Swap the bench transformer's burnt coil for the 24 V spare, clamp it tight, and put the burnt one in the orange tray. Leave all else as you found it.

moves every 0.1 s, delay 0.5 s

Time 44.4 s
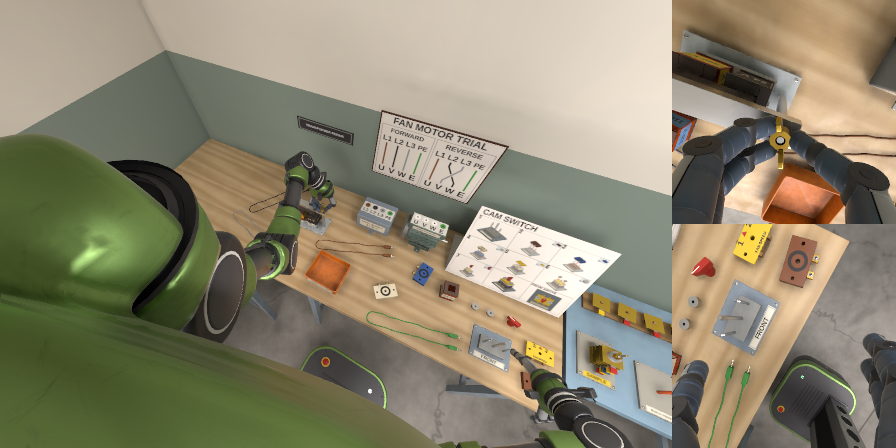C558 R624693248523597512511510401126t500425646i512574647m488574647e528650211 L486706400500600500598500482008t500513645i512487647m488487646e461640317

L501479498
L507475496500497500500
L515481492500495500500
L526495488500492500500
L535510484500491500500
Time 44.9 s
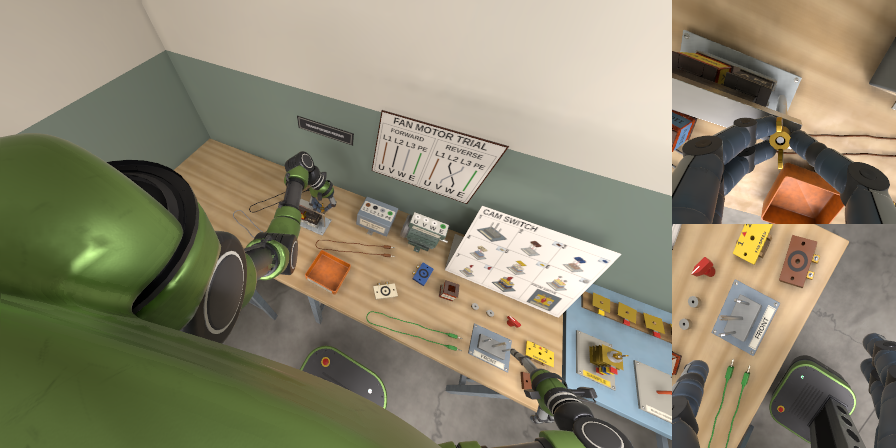C558 R624693248523597512511510401126t500425646i512574647m488574647e528650211 L486706400500600500598500482009t500513645i512487647m488487646e461640317

L540526481500491500500
L540537481500491499500
L536547483500492499500
L531552486501492499500t500493497i500507497m500506498
L524557488501494500500t500492497m500507498
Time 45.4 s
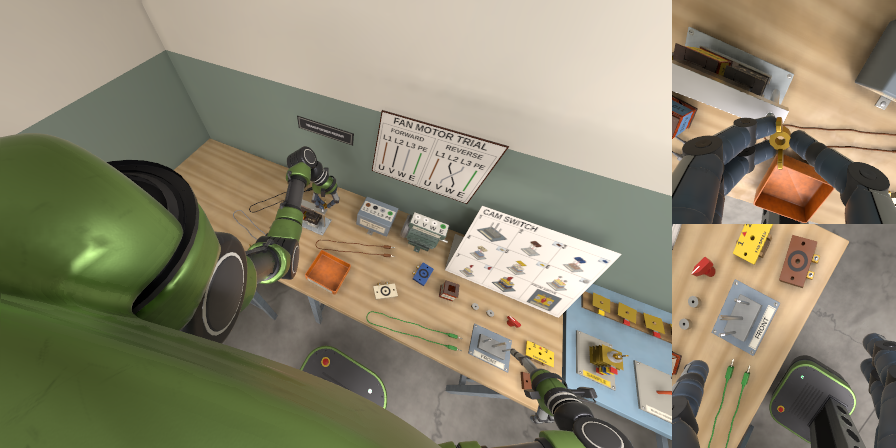C558 R624693248523597512511510401126t500425646i512574647m488574647e528650211 L491699398500600500599500489009t500513645i512487647m488487647e463643313

L518557491501495500500i500508497
L511551494501496500500
L506541497
L502530498
L500520499
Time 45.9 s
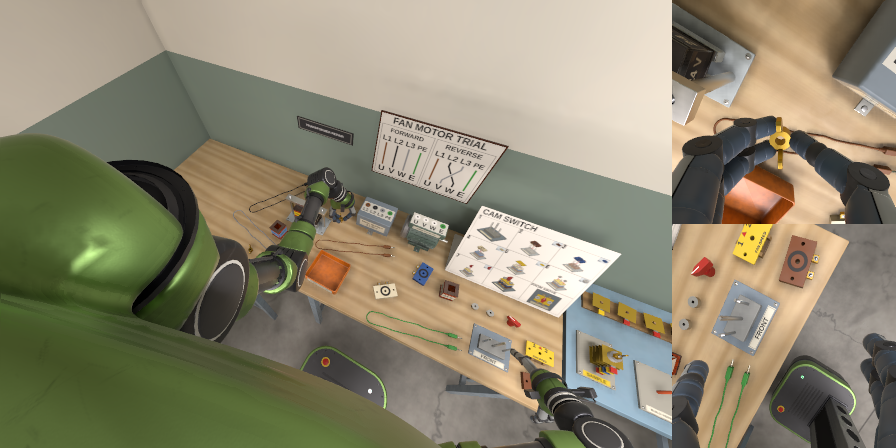C558 R624694249523597512511510401126t500425646i512574647m488574647e528650211 L506715391500600499600500500008t500513645i512487647m488487647e467644309

hold
L499503499t500495498i500505498m500504498
Lt500498500i500502500m500501500
Lt500501500i500499500m500499500
Lt500502500i500497500m500498500
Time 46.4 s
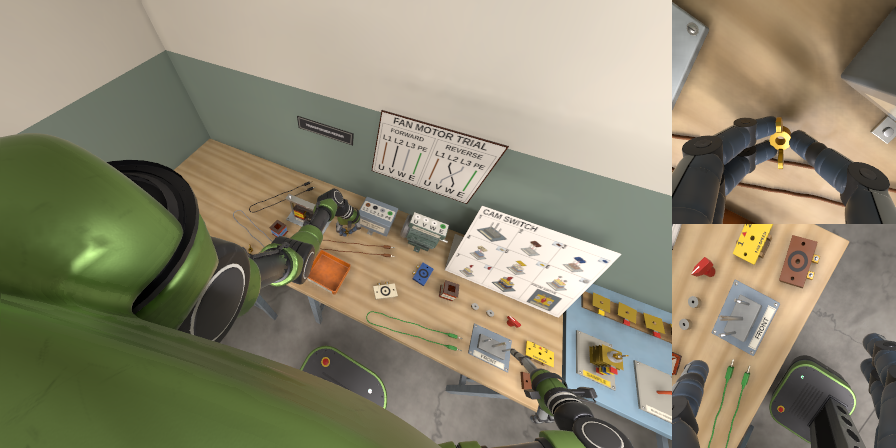C558 R624694248523597512511510401126t500425646i512574647m488574647e528650211 L511737389500600500600500506008t500513645i512487647m488488647e471640315

Lt500503500i500496500m500496500
Lt500505500i500495500m500495500
Lt500509500i500492500m500491500
Lt500510500i500491500m500491500
Lt500509500i500492500m500492500
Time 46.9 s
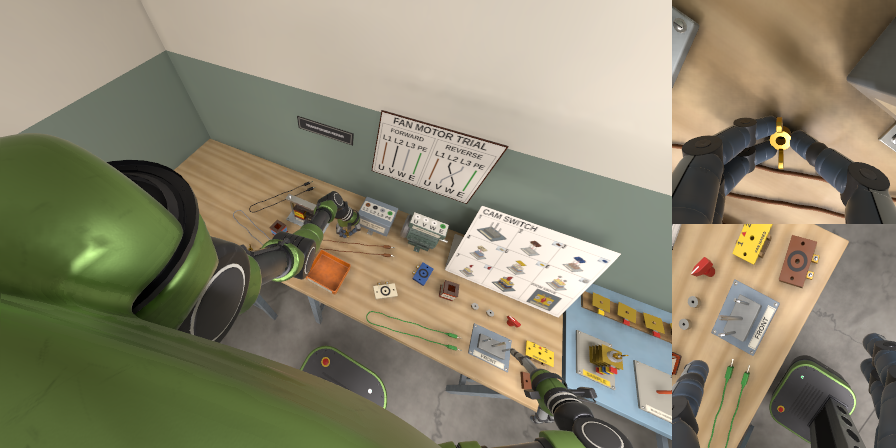C558 R624694249523597512511510401126t500425646i512574647m488574647e528650211 L511738390500600501600500506010t500514645i512487647m488487647e471640316

Lt500506501m500494501
Lm500497501
Lt500496500i500503500m500502500
Lt500492498i500507499m500506499
Lt500490498i500508499m500507499
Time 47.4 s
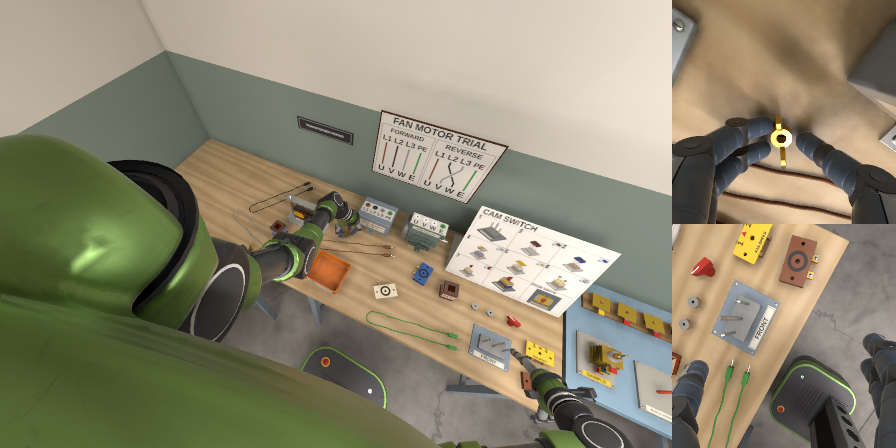C558 R624694249523597512511510401126t500425646i512574647m488574647e528650211 L511739389500600501600500506025t500522645i512479646m488479646e471640316

Lt500493498m500506499
Lt500504502i500498501m500498501
L500498499t500510502i500493501m500492501
L500488499500499500500t500513502i500487501m500486502
L499475499t500512501
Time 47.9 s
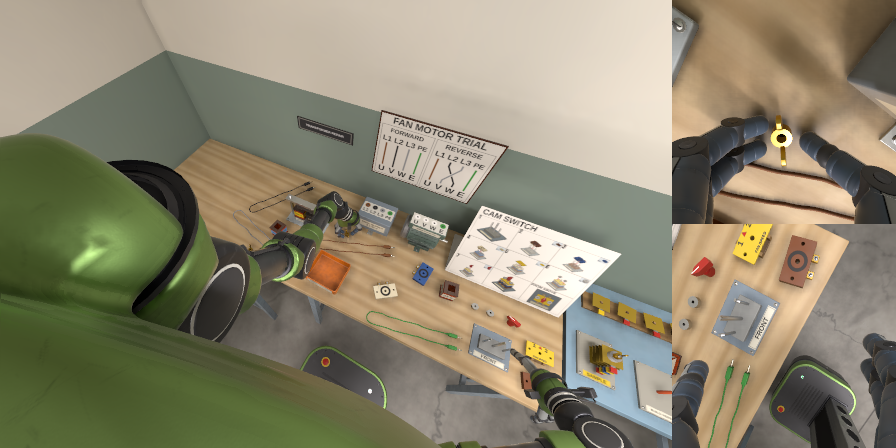C558 R624694249523597512511510401126t500425646i512574647m488574647e528650211 L511739389500600501600500506020t500518644i512481646m488481645e471640316

L498458500500497500500t500507500i500494500m500495500
L495446501500494500500t500502500
L490438503500490500500
L484435505500487500500
L477437509500484500500
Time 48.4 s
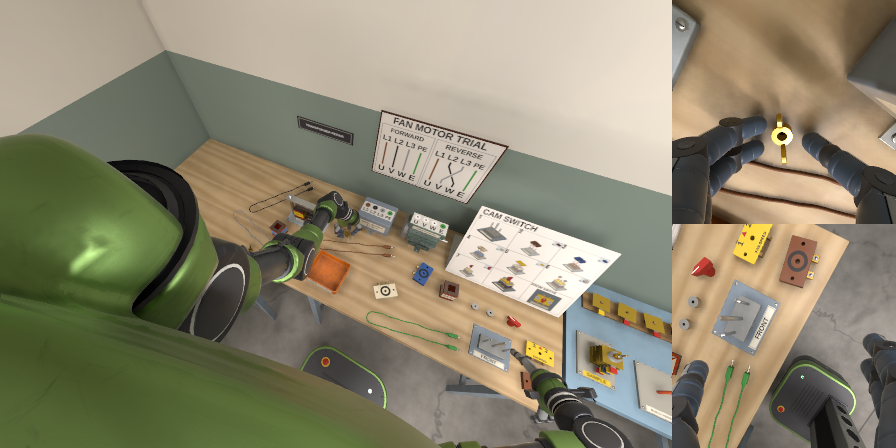C558 R624694248523597512511510401126t500425646i512574647m488574647e528650211 L511736389500600500600500506038t500528645i512473646m488472647e470641313

L469442513499481500500
L462451517499478500500
L458460518499477500500
L456471519500476500500
L455480520500476500500
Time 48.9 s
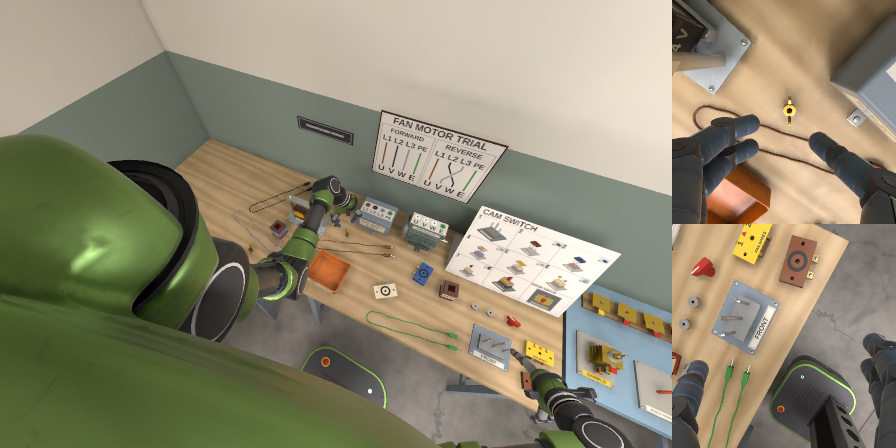C558 R624693249523597512511510401126t500425646i512574647m488574647e528650211 L508713391500600501598500518041t500530645i512471646m488471646e467646305

L454489520500476500500
L454495520500476500500
L455503519500476501500
L457509519500476501500
L461517517501477501500
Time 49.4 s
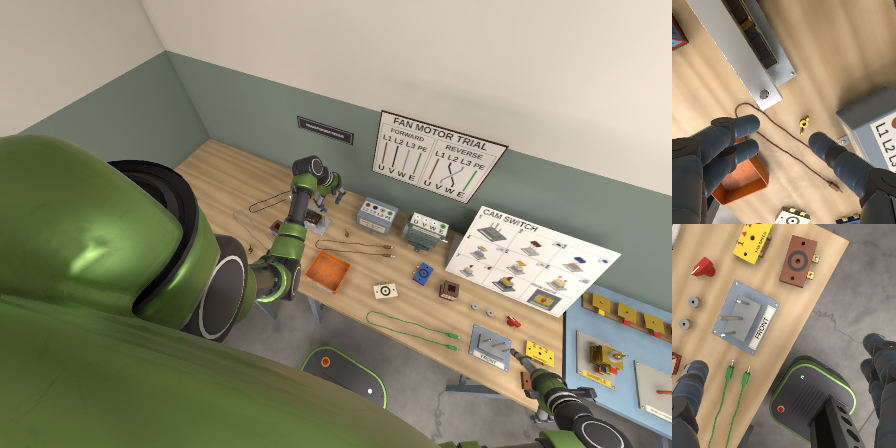C558 R624694249523597512512510401126t500425646i512574647m488574647e528650211 L491695398501600500587499549041t500530645i512471646m488471646e462647304

L465523514501478501500
L475528510501481500500
L484529506500486500500
L493527502500492500500
L497522500
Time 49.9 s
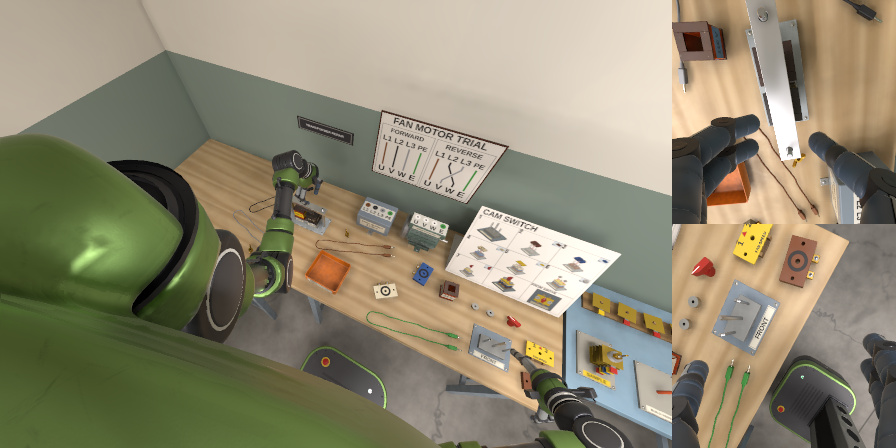C558 R624693249523597512511510401126t500425646i512574647m488574647e528650211 L470696408501600500561500579041t500530645i512471646m488471646e457645308

L500514499501499501500
hold
hold
Lt500496500i500504500m500504500
Lt500488500i500511500m500512500
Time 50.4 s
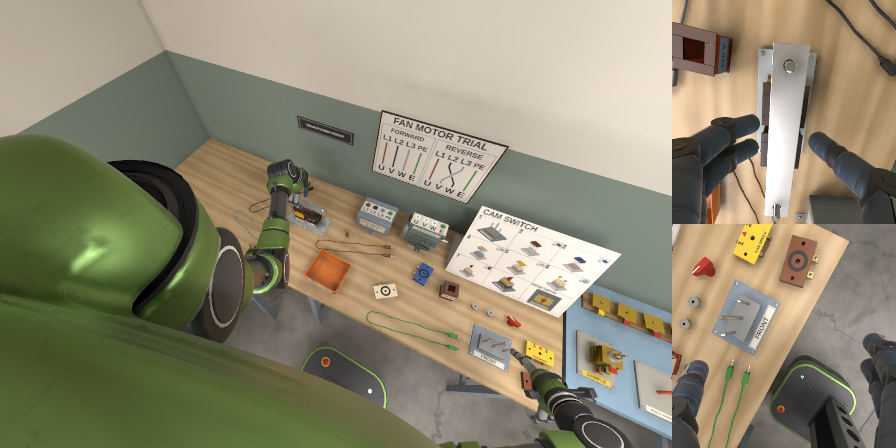C558 R624693249523597512511510401126t500425646i512574647m488574647e528650211 L463708411501600499545500589041t500530645i512471646m488471646e456645309

Lt500498500i500501500m500502500
Lt500490497i500507498m500507498
Lt500496500i500505500m500505500
Li500504500m500504500
Lt500498500i500501500m500501500
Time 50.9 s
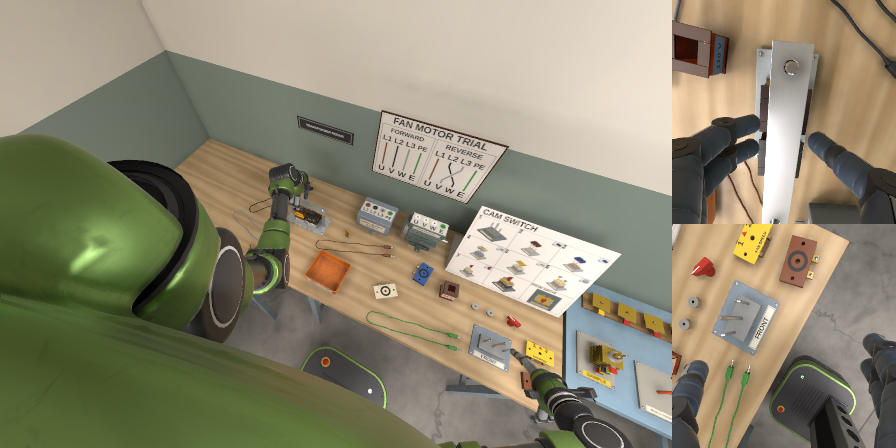C558 R624693249523597512511510401126t500425646i512574647m488574647e528650211 L463710411500600500545500590034t500526645i512475646m488475647e456645309

Lt500489495i500507497m500507497
Lt500481491i500514495m500514495
Lt500481491i500515494m500515494
Lt500480491i500517494m500518494
hold
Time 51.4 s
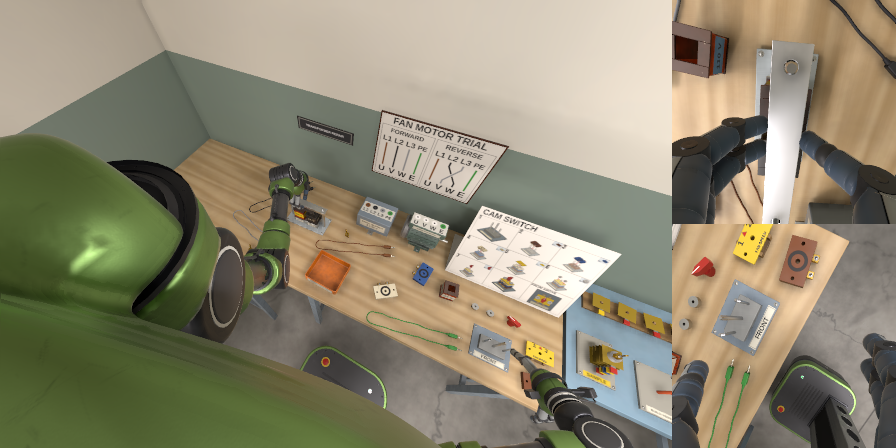C558 R624693249523597512511510401126t500425646i512574647m488574647e528650211 L463709411500600500545500590025t500521646i512479647m488479647e456645309

hold
L500488499
L500476498
L499467497500503500500
L499466494500507500500
L499473487500513500500
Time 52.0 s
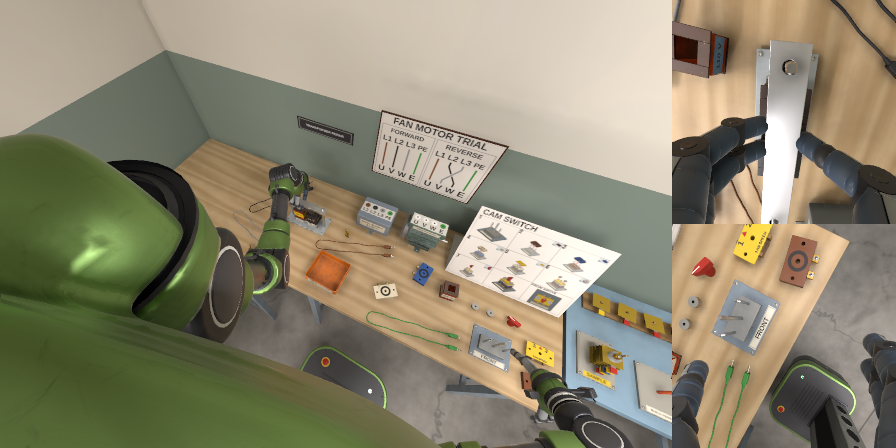C558 R624693249523597512511510401126t500425646i512574647m488574647e528650211 L463710411500600500545500589022t500518644i512479646m488479646e456645309

L498483479500519500500
L497496472500523499500
L497506468500524499500
L496514464500524500500
L497519462499524500500
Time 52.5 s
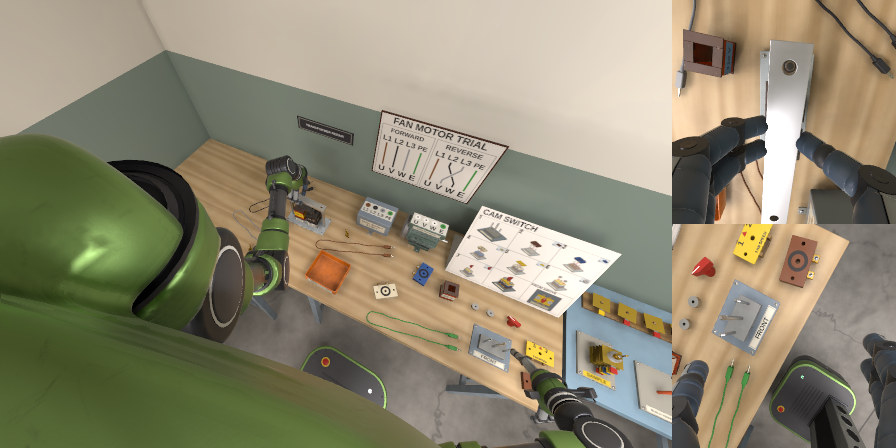C558 R624693248523597512511510401126t500425646i512574647m488574647e528650211 L463699410500600501551500586022t500518644i512479646m488479646e456645307

L496523461499524500500
L496527461499524500500
L496530461500524500500
L496533462500525500500
L496535462500525500500
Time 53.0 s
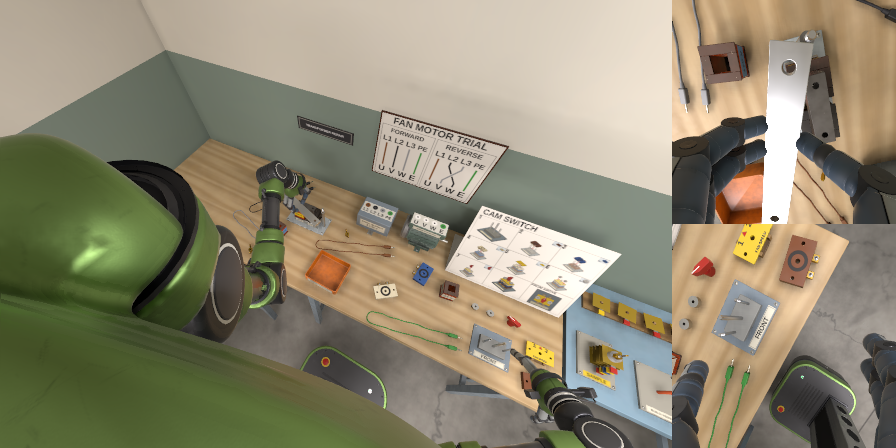C558 R624693249523597512511510401126t500425646i512574647m488574647e528650211 L462700398500600501575499566022t500518644i512479646m488479646e455648301

L496538463499524499500
L496541465499524500500
L497543468499523500500
L498541475500521500500
L499537482500518500500t500481493i500518494m500519493
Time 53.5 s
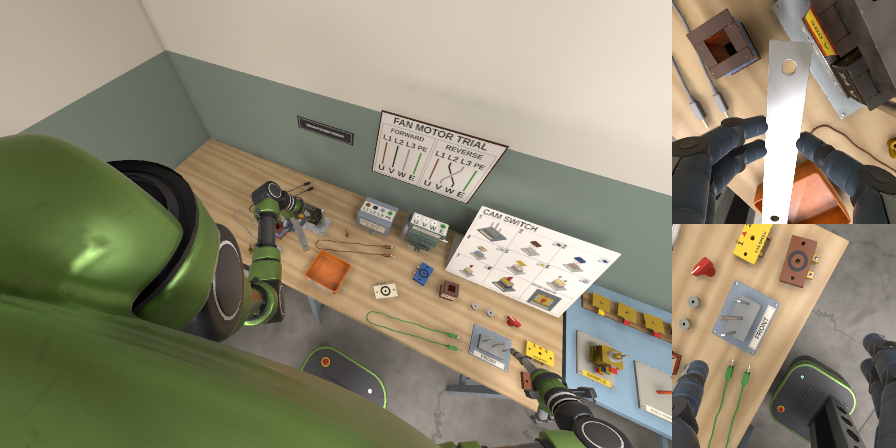C558 R624693249523597512511510401126t500425646i512574647m488574647e528650211 L460715380500600501595500531022t500518644i512479646m488479646e454651289

L499529490500512500500
L499521495
L499511498500502500500
L499505498t500485494i500513496m500514495
Lt500495498i500504499m500505499
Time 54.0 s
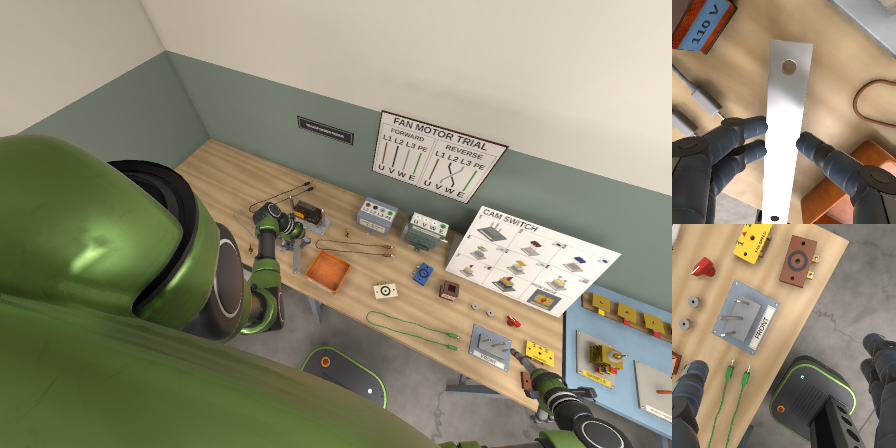C558 R624693249523597512511510401126t500425646i512574647m488574647e528650211 L459733368500600500600500499022t500518644i512479646m488479646e454652287

Lt500501500i500499500m500499500
Lt500502500i500497500m500497500
Lt500502500i500496500m500496501
Lt500503500i500495500m500495501
Lt500507501i500492501m500491501
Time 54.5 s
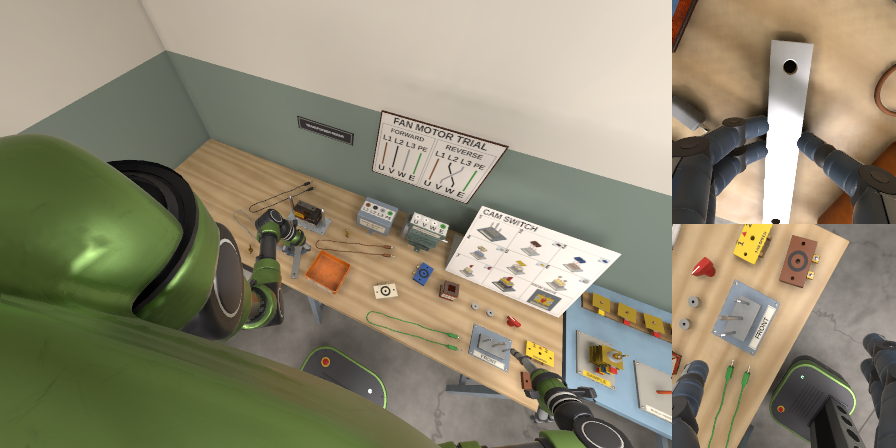C558 R624694249523597512511510401126t500425646i512574647m488574647e528650211 L458739367500600500600500493023t500520644i512480646m488480646e453651289

Lt500509501i500492501m500490501
Lt500509501i500492501m500489501
Lt500508501i500493501m500491501
Li500494501
Li500497501m500496501
Lt500496499i500503500m500503500
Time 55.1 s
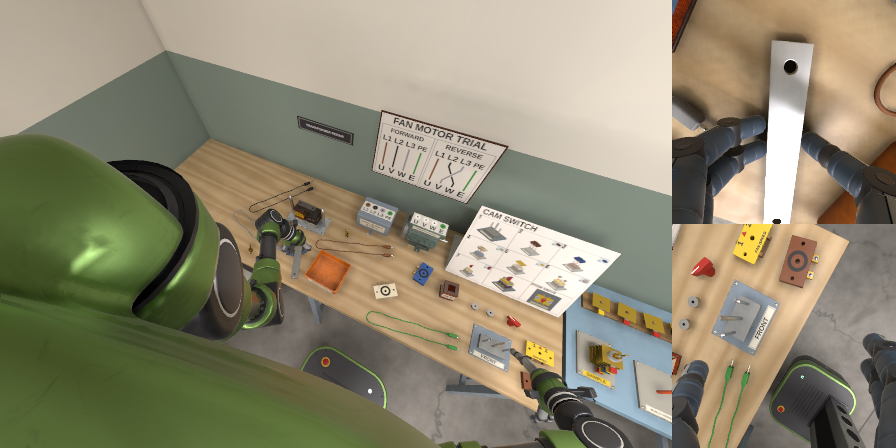C558 R624694249523597512511510401126t500425646i512574647m488574647e528650211 L458739367500600500600500493032t500525645i512474646m488476646e453651289

Lt500490498i500507499m500508499
Lt500484496i500512498m500512498
Lt500486497i500511498m500512498
L501499499t500503502i500498501m500498501
L501488500501498500500t500509503i500496502m500495502
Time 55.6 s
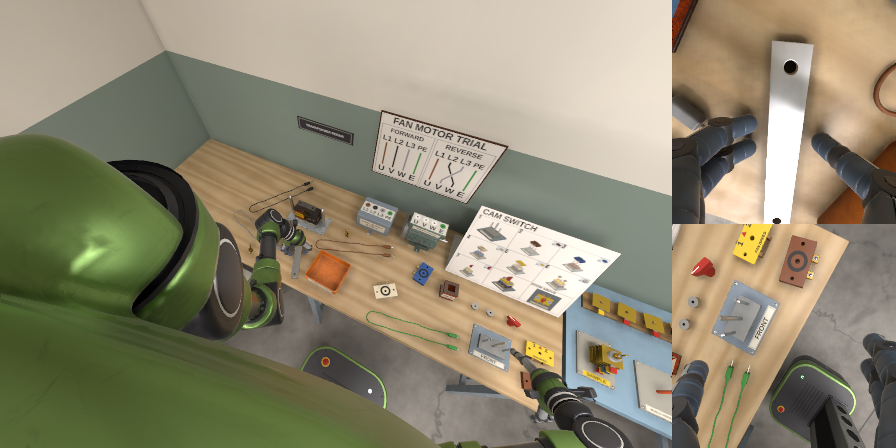C558 R624694249523597512511510401126t500425646i512574647m488574647e528650212 L458738367500600500600500493046t500532645i512469646m488469646e453651289

L501476501502494501500t500510503i500495502m500494502
L502464507504488502500t500505501i500498501m500497501
L504459514505483503500t500501500m500499500
L506459521506479503500t500499500m500501500
L507462526507478503500
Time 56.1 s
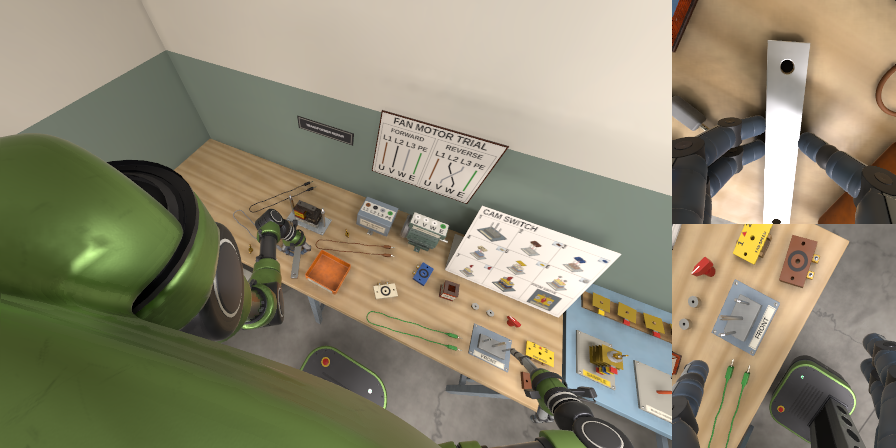C558 R624693249523597512511510401126t500425646i512574647m488574647e528650211 L458738367500600500600500493032t500524645i512475646m488475646e454652288

L507466529507477503500t500499500
L508469531507477504500
L508471532507477504500
L509473532507478504500i500501500
L508476532508478504500
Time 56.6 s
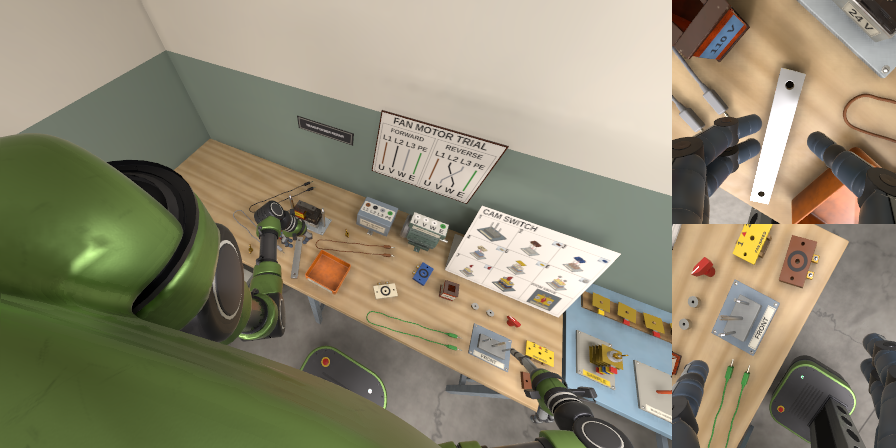C558 R624693249523597512511510401126t500425646i512574647m488574647e528650212 L460722374495600507598504518038t500528646i512473647m488473647e455653282

L508478532508478504500
L508482532508477504500
L508485532507477504500
L508489531507477504500
L508493529507478504500
